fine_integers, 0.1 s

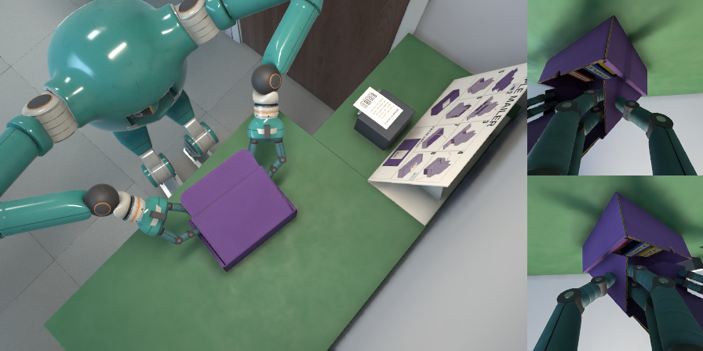R 539 -112 113, 59 52 -62, -60 80 10, 2, tips 0 -8 145, 12 15 149, -12 8 147. L 538 110 116, 60 -51 -61, 60 80 -8, 2, tips 0 8 145, 12 -15 149, -12 -7 147. Base. Camera 843 -90 1159, -28 17 -95, 62 78 -4
53911,-11188,11335,-6674,21771,4508,204,0,-762,14452,1151,1540,14882,-1152,764,14673,53827,10992,11606,6713,21683,-4382,224,0,802,14487,1152,-1526,14898,-1152,-738,14681,0,0,0

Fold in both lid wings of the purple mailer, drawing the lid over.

51306,-11100,12024,-6801,21770,4539,398,0,-742,14439,1151,1582,14779,-1152,911,14669,51202,10831,12333,6921,21697,-4381,443,0,774,14473,1151,-1586,14818,-1151,-882,14627,-13,3,0
